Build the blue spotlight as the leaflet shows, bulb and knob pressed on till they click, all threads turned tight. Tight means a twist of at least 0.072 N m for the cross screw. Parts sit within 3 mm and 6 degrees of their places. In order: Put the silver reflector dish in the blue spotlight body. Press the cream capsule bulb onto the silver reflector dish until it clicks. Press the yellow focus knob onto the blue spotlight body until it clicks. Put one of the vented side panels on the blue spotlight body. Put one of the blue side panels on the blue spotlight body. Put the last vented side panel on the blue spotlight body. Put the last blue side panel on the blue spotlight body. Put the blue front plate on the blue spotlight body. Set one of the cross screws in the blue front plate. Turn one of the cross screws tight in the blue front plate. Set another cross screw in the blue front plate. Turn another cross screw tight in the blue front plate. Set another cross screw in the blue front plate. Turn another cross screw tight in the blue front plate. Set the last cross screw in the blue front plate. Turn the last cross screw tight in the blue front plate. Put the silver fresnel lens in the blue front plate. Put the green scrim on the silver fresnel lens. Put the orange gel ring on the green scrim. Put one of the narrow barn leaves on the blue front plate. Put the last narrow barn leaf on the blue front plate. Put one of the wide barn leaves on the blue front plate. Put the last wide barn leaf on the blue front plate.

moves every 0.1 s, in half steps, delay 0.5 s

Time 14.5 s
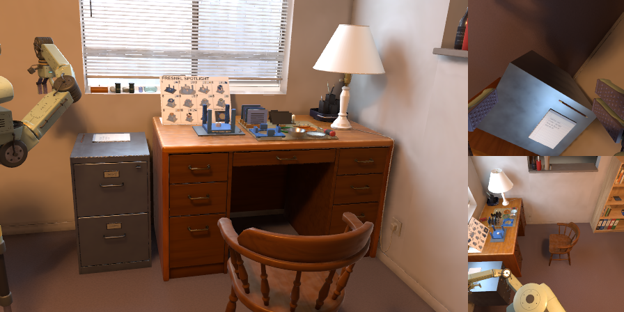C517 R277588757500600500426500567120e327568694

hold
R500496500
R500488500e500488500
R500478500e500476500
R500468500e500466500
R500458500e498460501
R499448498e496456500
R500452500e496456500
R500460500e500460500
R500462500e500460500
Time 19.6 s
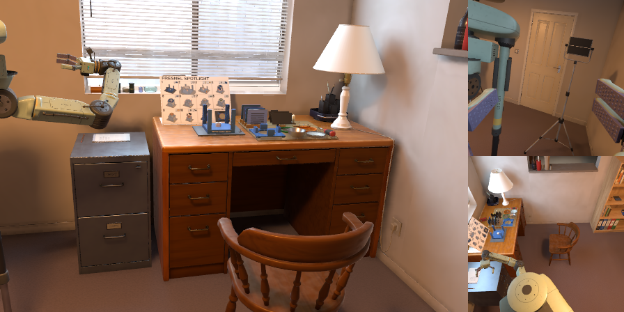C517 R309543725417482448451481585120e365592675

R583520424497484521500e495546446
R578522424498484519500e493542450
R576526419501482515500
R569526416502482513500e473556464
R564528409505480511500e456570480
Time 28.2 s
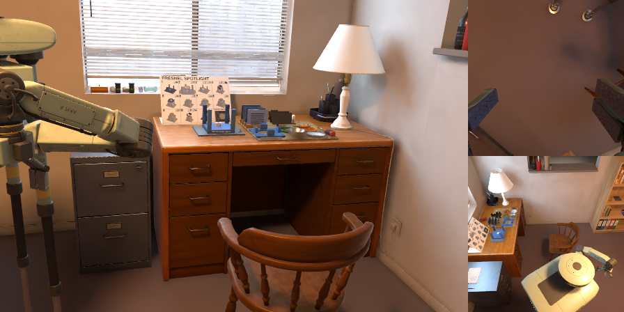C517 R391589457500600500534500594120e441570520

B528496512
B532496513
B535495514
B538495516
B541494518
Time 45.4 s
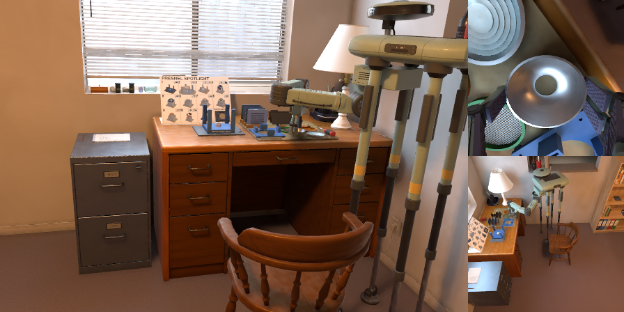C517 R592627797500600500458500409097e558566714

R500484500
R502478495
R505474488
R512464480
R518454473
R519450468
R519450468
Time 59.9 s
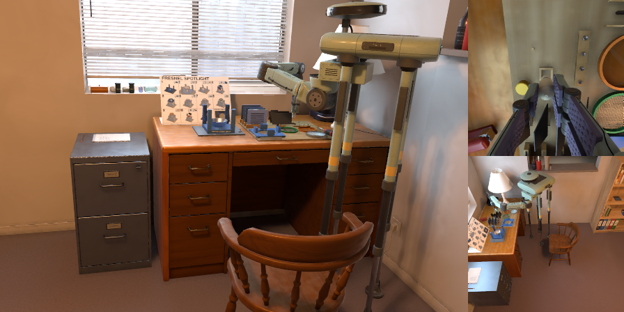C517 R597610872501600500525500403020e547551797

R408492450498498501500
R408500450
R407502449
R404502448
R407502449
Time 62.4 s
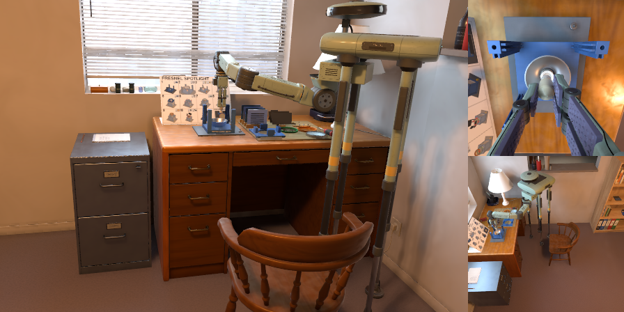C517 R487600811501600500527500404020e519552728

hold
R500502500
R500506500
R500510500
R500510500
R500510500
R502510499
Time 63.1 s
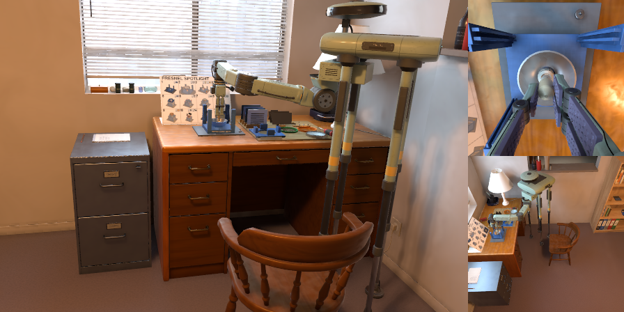C517 R485609810500600500527500404020e518557727

R500510500
R500510500
R500500500
hold
hold
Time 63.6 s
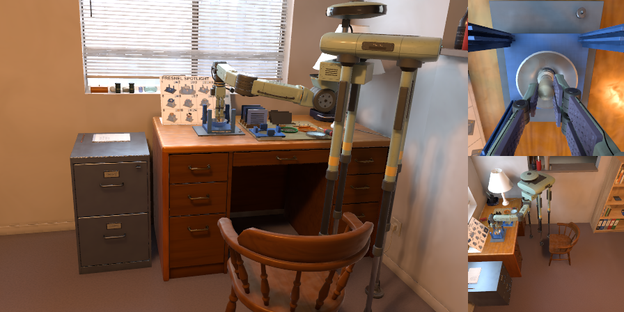C517 R485611810501600500527500404020e518558726

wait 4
R500506500
R500510500
R500514500
R500518500
R500520500
R500522500
hold
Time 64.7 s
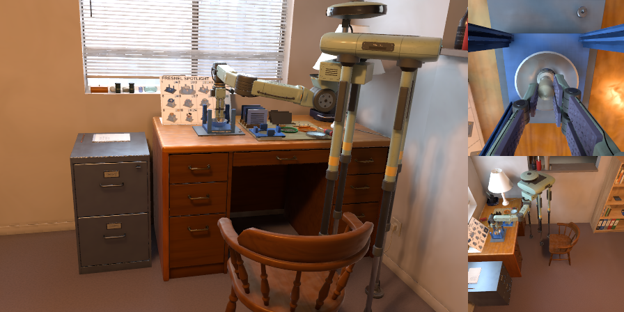C517 R485612810500600500527500404020e518559726

hold
R500514500
R500508500
R502502499
R502496499
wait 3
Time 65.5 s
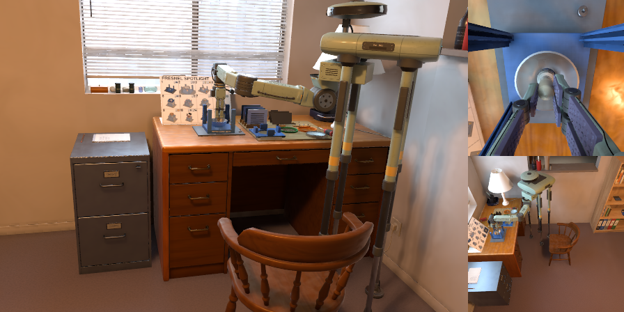C517 R485612810500600500527500404020e518559726

R500498500500500500500
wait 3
R500498500500500500516
hold
hold
R500502500
hold
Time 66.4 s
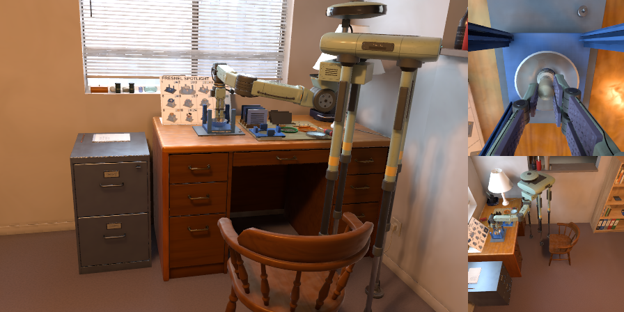C517 R485612810500600500527500404020e518559726

hold
hold
hold
R502484499
R502470499
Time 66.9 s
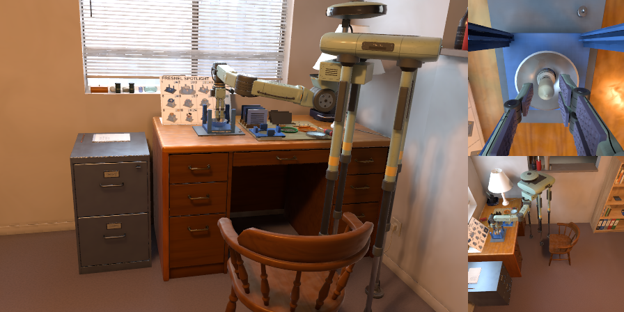C517 R485612810500600500527500404036e518559726

R500464500
R500466500
R504456503
R511444508
R531442522498498501500
R556450539499498503510
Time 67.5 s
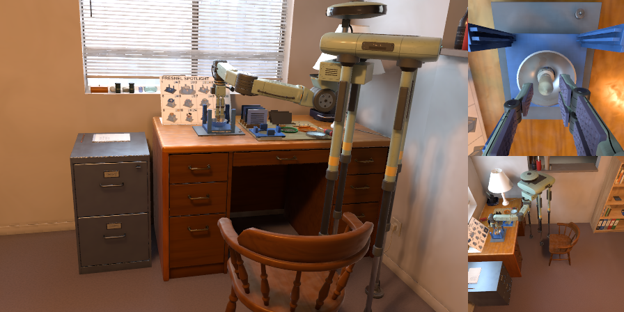C517 R485608810500600500527500404036e518557726

R574474552499498503500
R581496558497496504500
R584508559497496504500
R586508559500498504500
R586508559500496504500
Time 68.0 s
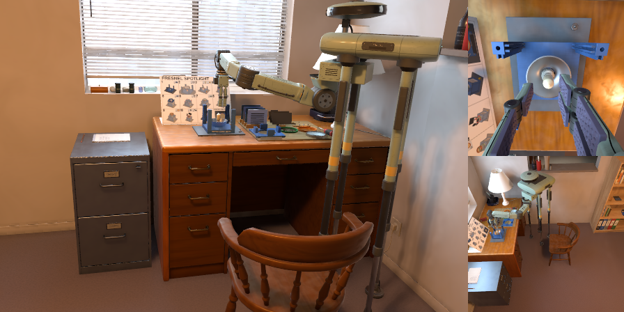C517 R488596812500600500527500404036e520551729

R586510559498496505500
R584510560497496504500
R584510560497496504500
R584510559498496505500
R586510559501496506500
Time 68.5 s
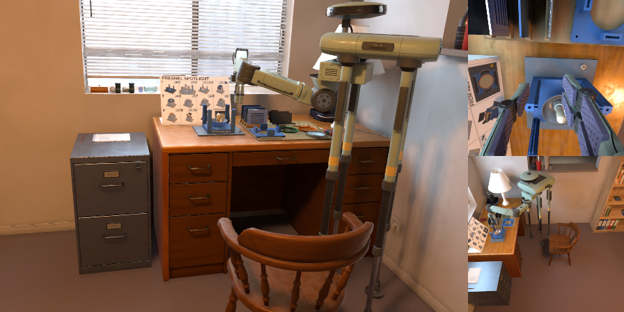C517 R513594829495600499530500405046e521546739

R586508559500496504500
R586508559498496505500
R584510560498494505500
R584510560498496505500
R584510559498496505500
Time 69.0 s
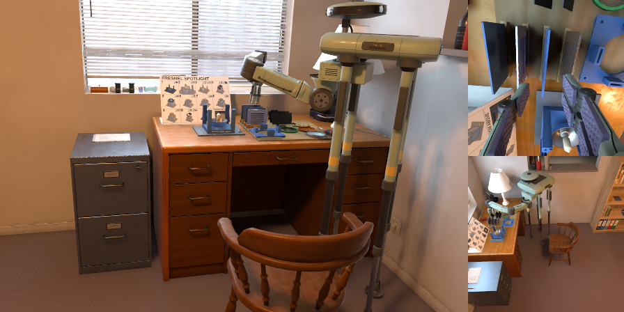C517 R536597846490599496534500406046e525544758

R586510559500496504500
R586510559500496504500
R585514558500496504500
R582530555499498503500
R570550550
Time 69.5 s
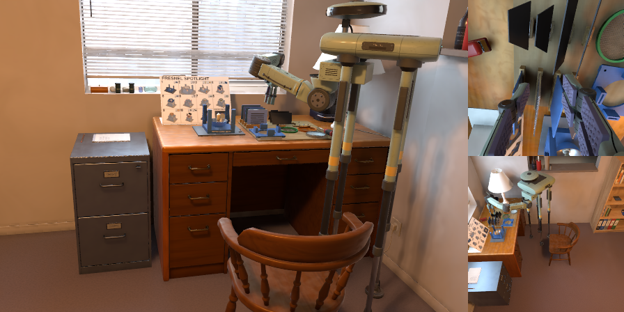C517 R559599863485599493538499408046e536543780

R550568537501500502500
R531576522
R514568511
R502550504
R500526500
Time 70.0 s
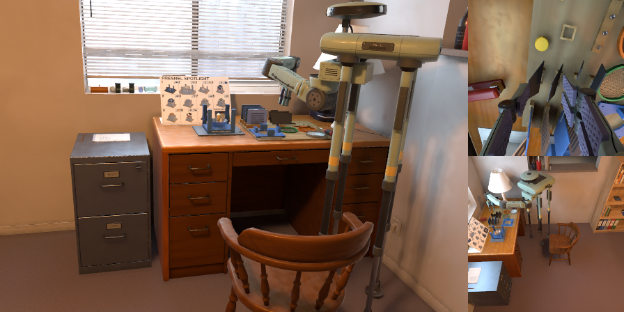C517 R580603877482598491542499409046e553546800

R500508500
hold
hold
R500516500500498500500
R500530500
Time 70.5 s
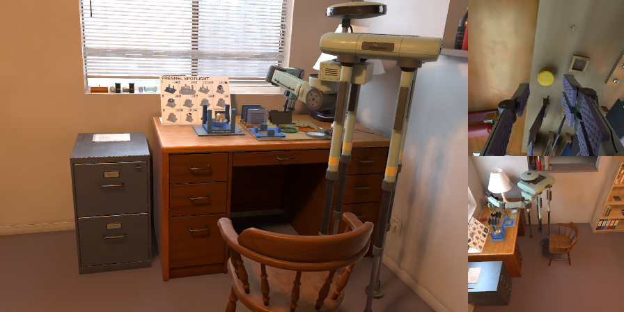C517 R588622883481598491542500409046e560555807

R500534500
R500526500
R500516500
hold
hold
R500500500500500500460
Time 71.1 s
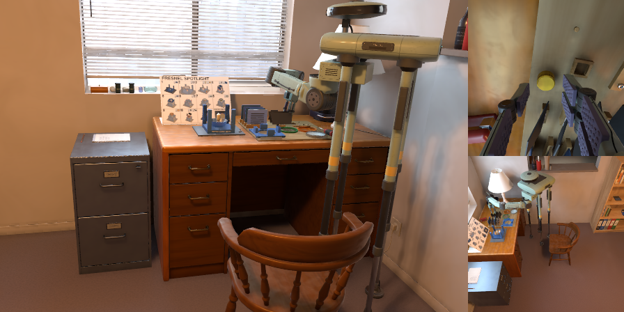C517 R588625883481598491542500409046e559557808

R500500500500500500460
R500500500500500500460
R500500500500500500461
hold
hold
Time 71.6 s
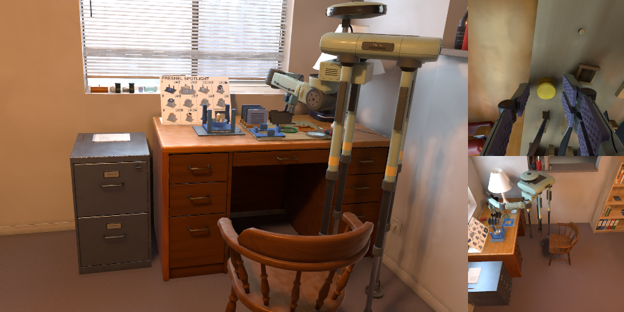C517 R588629883481598491542500409046e559559808

hold
hold
hold
hold
R500484500
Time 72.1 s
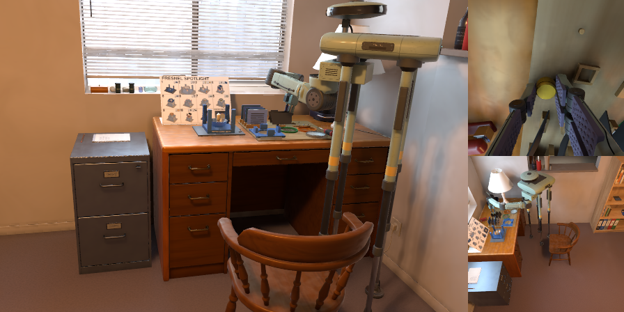C517 R588629883481598491542500409027e559559808

R500468500
R500450500
R501436497
R501418488
R498408474
R496422444
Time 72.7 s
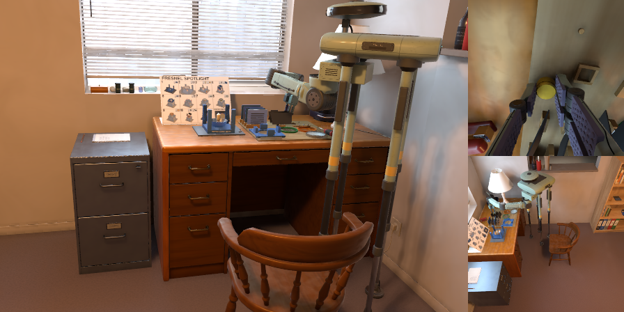C517 R588628883481598491542500409026e559559808

R495450415
R489478398498498501500
R484498394497496499500
R477508393
R469510395497496499500
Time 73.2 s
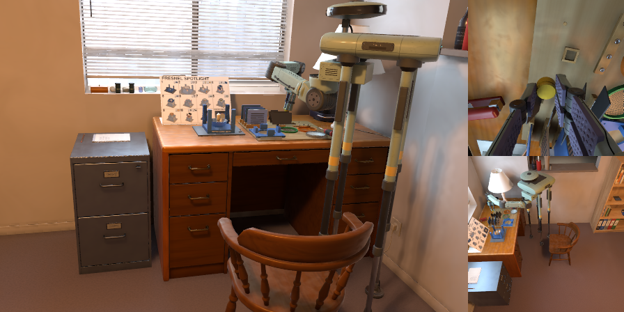C517 R588608880481598492542500409026e558549805

R460512395497496499500
R453512398497496499500
R443510406497496499500
R432510411497496499500e454508400
R423510418497496499500e458514396
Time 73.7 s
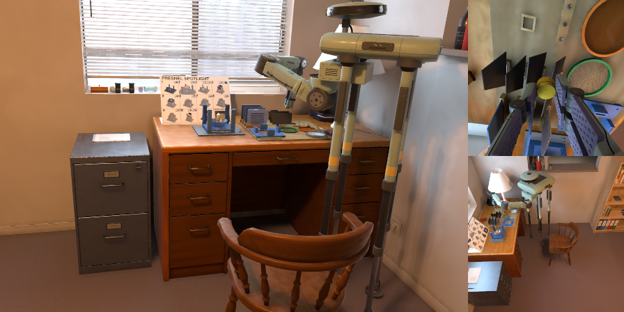C517 R585602854481598492543501410026e542541786

R418510427
R412510437500496500500
R405510445500496500500
R400510454
R397510460498498501500
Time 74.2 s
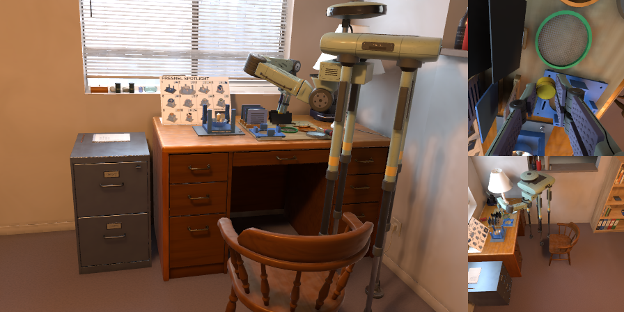C517 R573605829481598491546501411026e528540760

R395510470498496501500
R396512476
R404522484
R416532489501498502500
R448542495
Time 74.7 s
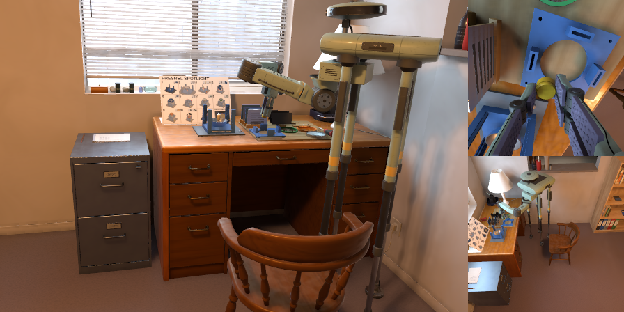C517 R546608810482598490549500413026e521544733

R479544497
R496528500
hold
R501500502
hold
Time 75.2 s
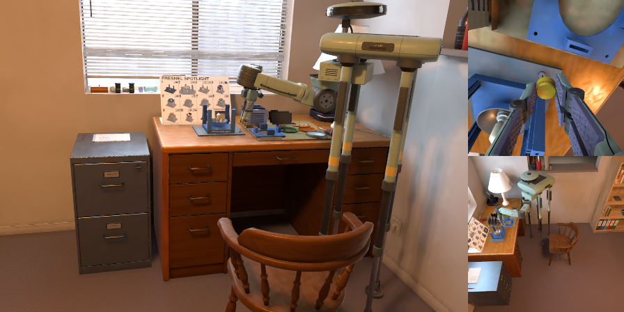C517 R519613804483598489551499414026e521549720

hold
hold
R500502500
R500508500
R500510500
R500510500
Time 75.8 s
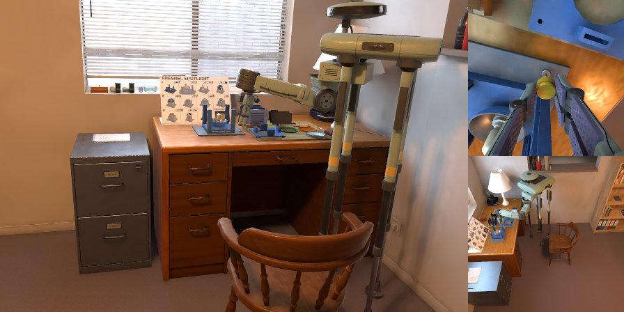C517 R516619803482598489551500414026e520552720

R500510500
R500512500
R500512500
R500510500
R500510500
R500510500
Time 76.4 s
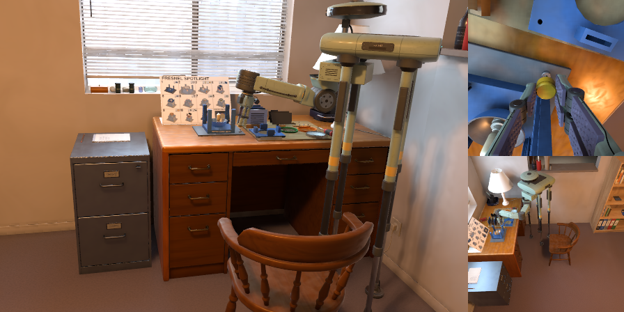C517 R516621803482598489551500414026e520553720

R500510500
R500512500
R500496500
hold
hold
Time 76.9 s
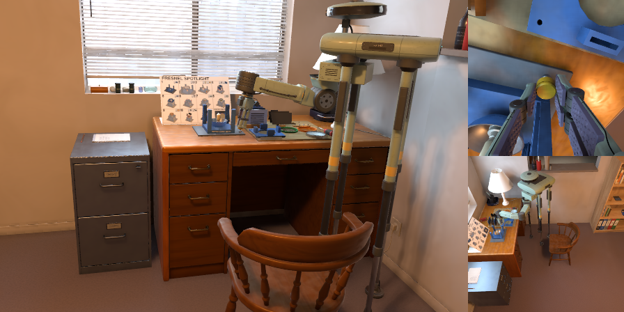C517 R516624803482598489551500414026e520555720

hold
hold
hold
hold
R501502497
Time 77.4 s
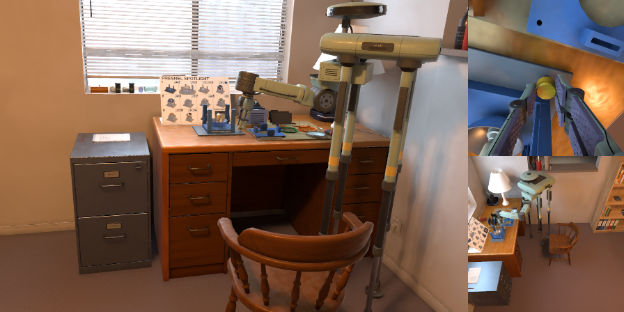C517 R516624803482598490551500414026e520555720

hold
R502502499
R501500502
hold
R499500503
R498500501
R497500499
hold
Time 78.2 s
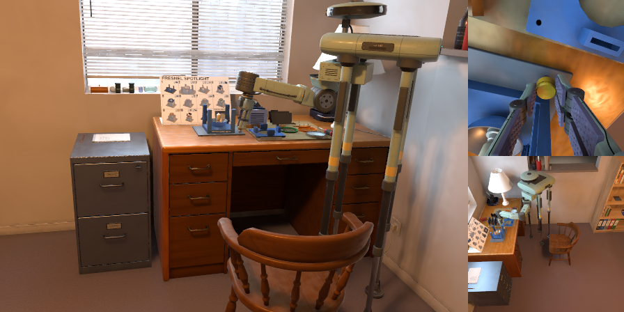C517 R516624803482598490551500414026e520555720

R499500498
R501500497
hold
R500500500
hold
R500502500
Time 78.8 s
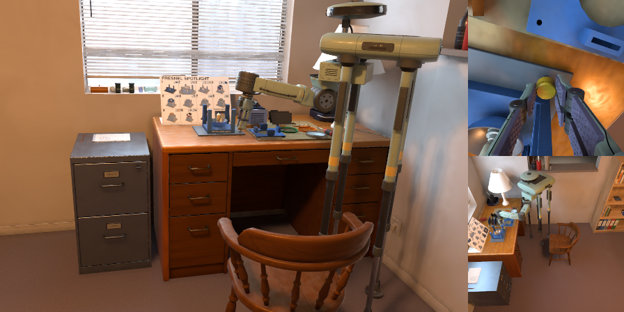C517 R516624803483598489551500414026e519555720

hold
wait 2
R500502500
R500506500
R500510500
R500512500
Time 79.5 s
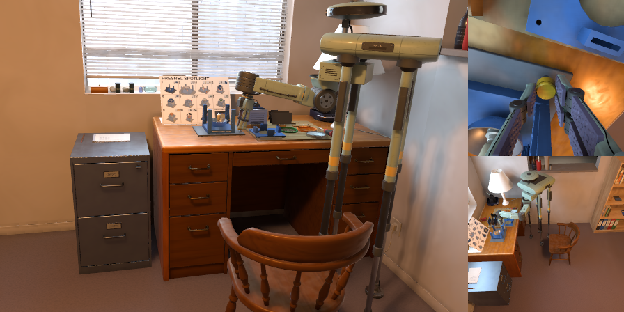C517 R516625803482598490551500414026e519555720

R500508500
R500500500
hold
hold
hold
hold
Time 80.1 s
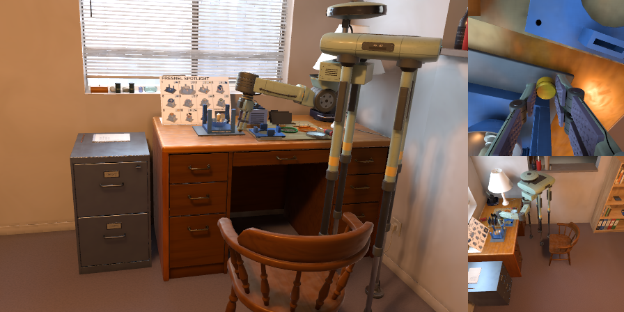C517 R516626803482598489551500414026e519556720

hold
R500504500
R500510500
R500514500
R500516500
R500518500
R499518498
R499518498
hold
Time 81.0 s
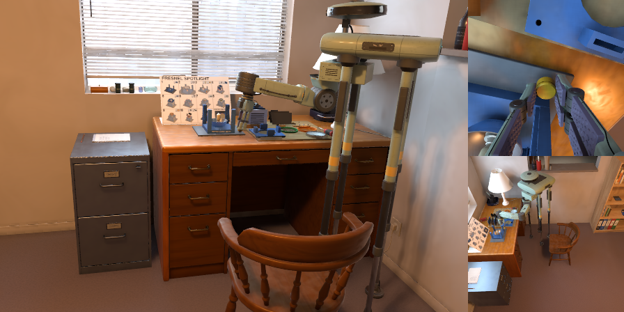C517 R516626803482598489551500414026e519556720

R499514498
R499508498
R499502498
R499496498
hold
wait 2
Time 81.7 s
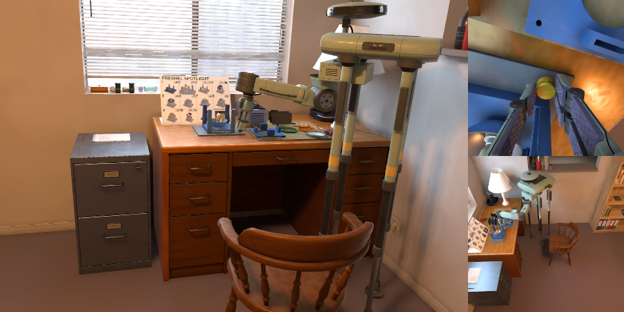C517 R516626803482598490551500414026e519556720

R500500500500500500500
hold
hold
hold
R500500500500500500514
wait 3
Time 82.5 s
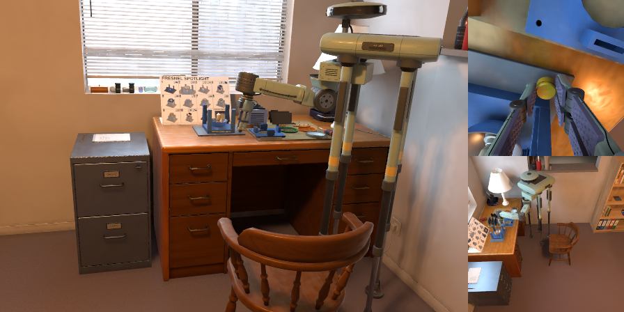C517 R516626803482598490551500414026e519556720

hold
hold
hold
hold
R499482498
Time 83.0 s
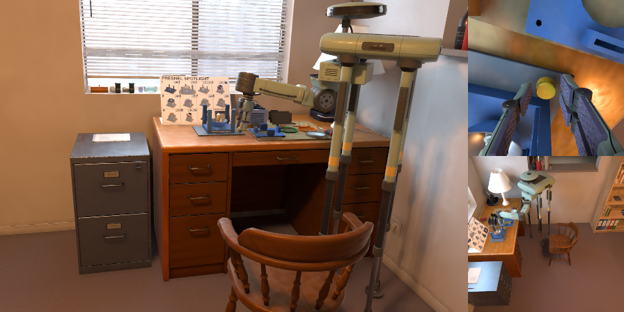C517 R516626803482598490551500414040e519556720

R499466498498500501500
R500460500
R501460502
R502450504500494500500
R506436508501486497482
R514432520501464497500
R519440529503442496500
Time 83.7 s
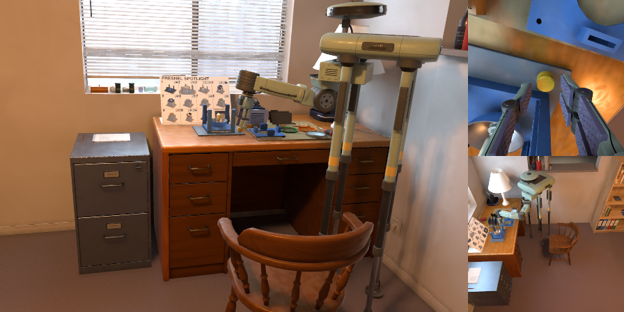C517 R516621803482598489551500414040e520554720

R521458532503432496500
R521472528504428498500
R520486526504428498500
R517490525505426497500
R517492525506426499500
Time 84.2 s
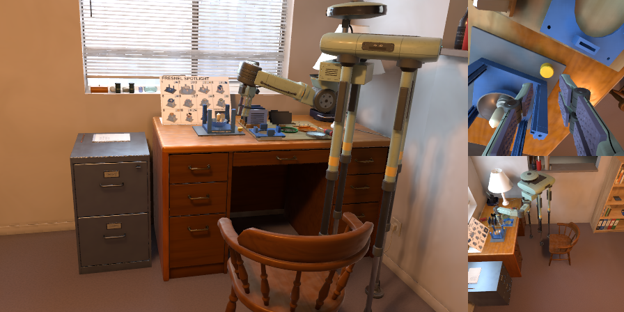C517 R519606806486598487567500426033e521546723

R516494523506428499500
R515496521504428500500
R514498522505428502500e504492507
R516498523506426504500e496512504
R516498523505428502500e496514504
